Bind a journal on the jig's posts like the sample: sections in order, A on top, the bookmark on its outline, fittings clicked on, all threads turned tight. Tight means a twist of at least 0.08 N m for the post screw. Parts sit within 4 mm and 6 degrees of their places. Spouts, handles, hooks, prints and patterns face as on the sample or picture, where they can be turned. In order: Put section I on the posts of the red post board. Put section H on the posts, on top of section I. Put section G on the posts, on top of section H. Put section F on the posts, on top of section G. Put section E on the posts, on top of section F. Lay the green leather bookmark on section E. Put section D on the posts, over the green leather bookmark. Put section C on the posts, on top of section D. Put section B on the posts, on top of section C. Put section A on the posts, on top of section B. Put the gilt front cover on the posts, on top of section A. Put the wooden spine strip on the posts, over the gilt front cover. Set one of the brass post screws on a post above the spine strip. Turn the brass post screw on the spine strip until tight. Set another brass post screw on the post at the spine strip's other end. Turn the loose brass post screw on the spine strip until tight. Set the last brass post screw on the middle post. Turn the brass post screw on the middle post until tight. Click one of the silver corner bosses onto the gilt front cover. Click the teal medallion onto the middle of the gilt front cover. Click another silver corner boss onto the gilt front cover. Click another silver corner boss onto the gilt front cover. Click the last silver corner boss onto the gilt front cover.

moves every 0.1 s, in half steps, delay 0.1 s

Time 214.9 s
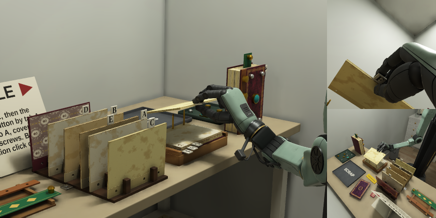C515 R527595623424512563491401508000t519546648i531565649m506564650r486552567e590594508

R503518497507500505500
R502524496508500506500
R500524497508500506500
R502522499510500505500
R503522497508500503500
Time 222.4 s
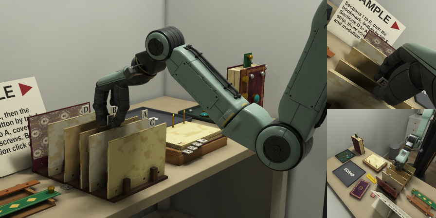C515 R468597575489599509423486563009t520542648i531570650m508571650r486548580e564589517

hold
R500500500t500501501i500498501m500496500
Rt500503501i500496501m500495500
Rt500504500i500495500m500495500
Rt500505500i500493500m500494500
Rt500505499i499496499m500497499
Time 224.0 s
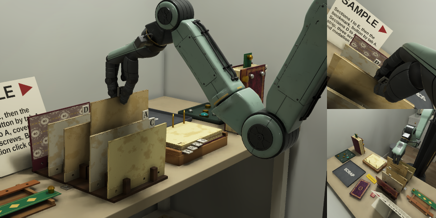C515 R478579587490599507423488563000t520547648i530565650m509565650r486549571e559585529

R569494583
R569496583
R567496582r500502499
R569496583503500500500
R570496582504500502500
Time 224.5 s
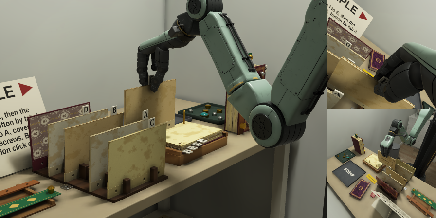C515 R496578610490599507423488563000t520547648i530565650m509565650r486551568e565583540

R565496563508502509500
R554496533517502520500
R543496508522500526500
R536498496523500527500
R530502492523500527500
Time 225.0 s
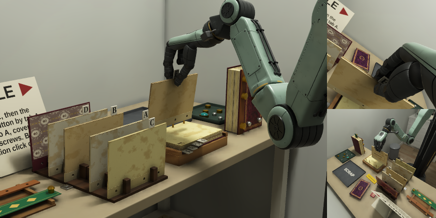C515 R510577622477596518426471561000t520547648i530565650m509565650r486552568e575586537

R529506494525500529500
R529510494525500529500
R529514494523500527500
R527516495522500529500
R526518496522500529500
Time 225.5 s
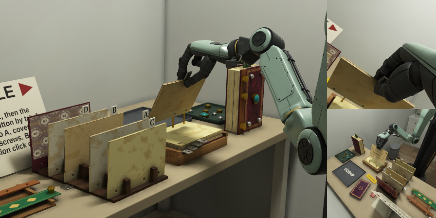C515 R517578621454580538437440550000t520547648i530565650m509565650r486552568e587593516

R523520499522500526500
R521520500521500524500
R520520502518500524500
R515520503517500523500
R513520502517500520500
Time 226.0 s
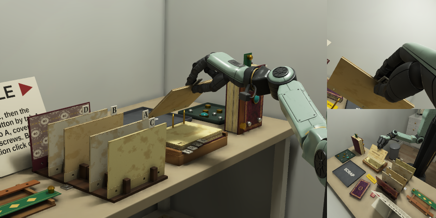C515 R523582621436558551455418536000t520547648i530565650m509565650r486552568e591594502

R513520502517500520500
R511520504517500523500
R510522505517500523500
R511524507518500521500
R511528509520500523500
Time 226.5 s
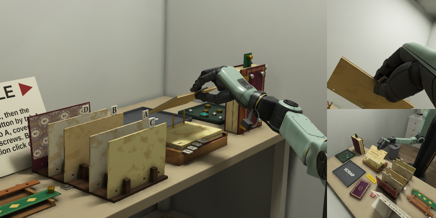C515 R527587623426532559475405521000t520547648i530565650m509565650r486552568e591594502

R510532512518500521500
R507534515513500515500
R503528513508500509500
R501514507
R500502500
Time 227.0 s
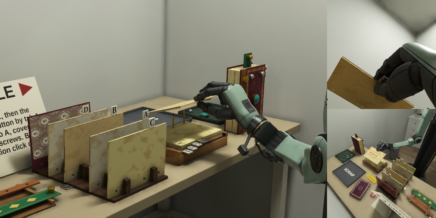C515 R528594626423514562489401509000t520547648i530565650m509565650r486552568e590594509

hold
hold
R502510499503500503500
R502520499507500508500
R502522499508500509500
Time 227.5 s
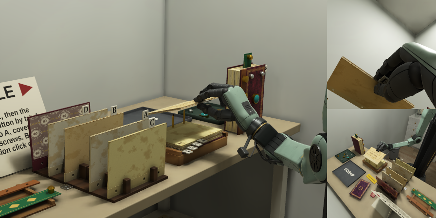C515 R529596625423512563491401507000t520547648i530565650m509565650r486552568e590594511

R503522497508500509500
R502522496508500509500
R500522497508500509500
R502524499507500508500
R500524500504500505500m498487493
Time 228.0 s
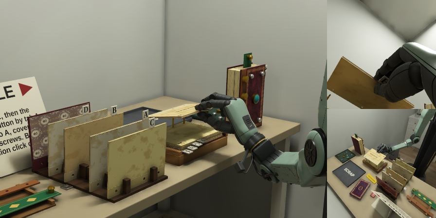C515 R529601625423501563499400500000t520547648i530565650m509565650r486552568e589593517

R500522500503500503500
R500518500
R502518499501500502500
R500516500
R500508500
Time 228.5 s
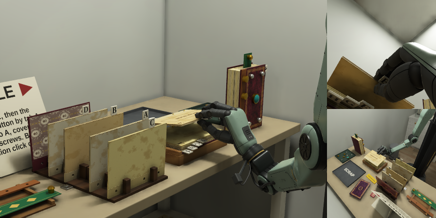C515 R530607625423496563503400497000t520547648i530565650m509565650r486552568e587591524

hold
hold
R500500500t502512496i499493498m499493497
Rt500501500i500499500m500499500
Rt500499500i500501500m500501500
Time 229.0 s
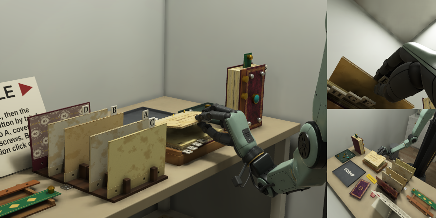C515 R529608625423496563502400497000t520547648i531565651m508565650r486552568e587591524

hold
Rt500500499i500501499m500501499
Rt500500499i500501499
Rt500497500i499504500m500504500
Rt500497500
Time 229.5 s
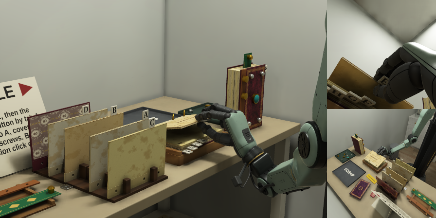C515 R529608625423496563502400497005t519544649i531567650m509567650r486552568e587591524

hold
Ri500501500
R500500500499500498500
R500502500495500494500t501501499
R500504500492500491500t501502499
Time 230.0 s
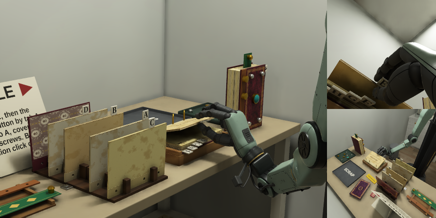C515 R529609625423498563501400498012t519539649i530571650m509571650r486552568e588592522

R500504500491500492500
R500504500489500491500t500502500
R500506500488500486500
R500508500487500485500
R499510498484500482500t500501500
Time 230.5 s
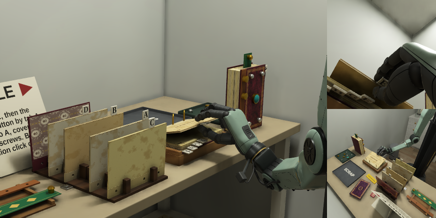C515 R529611625423513563490401508010t520542648i530571650m509571650r486552568e589593515

R505508496487500482500
R515508490492500488500
R518498484492500491500
R518482484490500488500
R512466487487500485500
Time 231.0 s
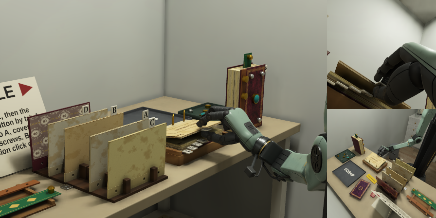C515 R532613623425528561478404518010t520542648i530571650m509571650r486552568e590594508

R500458494484500482500
R492454499483500480500
R489454502483500480500t499501500
R481460506485500479500
R475466508485500479500
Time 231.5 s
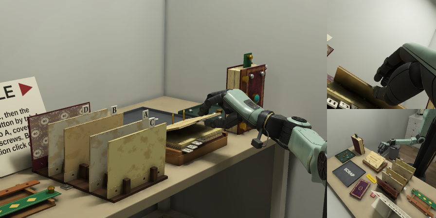C515 R532603621432549555462413532012t519540649i530571650m509571650r486552568e591594499

R472470511482500479500t501503499
R469472510482500479500
R468472512482500479500t502503499
R468470512482500479500
R468470512480500477500t501504500
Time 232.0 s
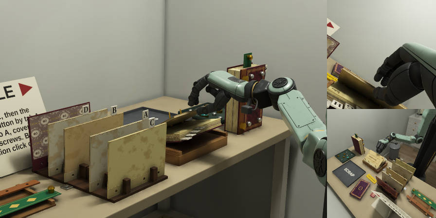C515 R525596624445571544445429545011t519540649i530571650m509571650r486552568e590594506

R471472512483500477500
R475478511486500480500t499501500r500498504
R485486507491500489500t499499500i501500500r500497507
Rr500497508
Rr500499506
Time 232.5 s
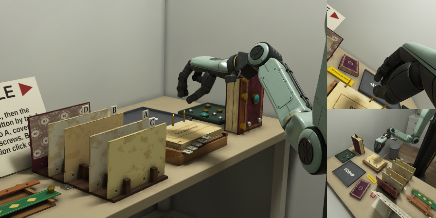C515 R518590626459585534434447554008t520544648i530571650m509571650r486550571e586592519

R500500497500500500500r500500505
Rr500500503
Rt500499500
Rt500495501i500505501m499498498
Rt499481503i498522503m498487486
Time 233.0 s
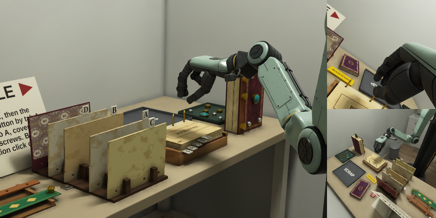C515 R518590626459585533434447554010t519542648i531571650m509571650r486549579e586592519

Rt500464503i494539502m498479464
Rt501458500i491545498m500484453r500500501
Rt501463496i492533495m501497457
Ri494516496m501503475
Ri497505498m501502490
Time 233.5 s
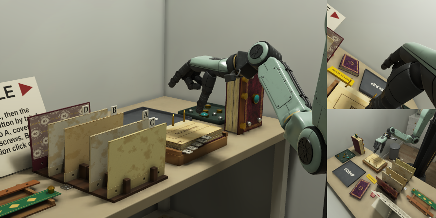C515 R518590626459585533434447554068t520498650i523620650m507550600r486549580e586592519

Rt500496499
hold
Rt500504501i500499500
R491494492497504500500t500508501i500497500
R479484481496510498500t500511501i500494500
